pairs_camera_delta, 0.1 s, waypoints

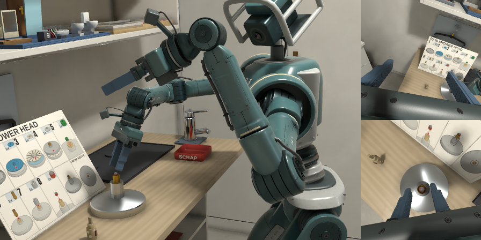R -190 132 1386, -33 94 3, -49 -20 85, 38. L -124 -78 956, -85 40 34, 24 -28 93, 110. Base. Camera 606, -4 -97 -25

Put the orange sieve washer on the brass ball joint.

R: position x=+29 y=-60 z=+4 rotation rx=-0.2 ry=+0.5 rz=+0.3 grip=+58 | L: position x=+0 y=+0 z=+0 | base forward=+0 left=+0 turn_left=+0.0
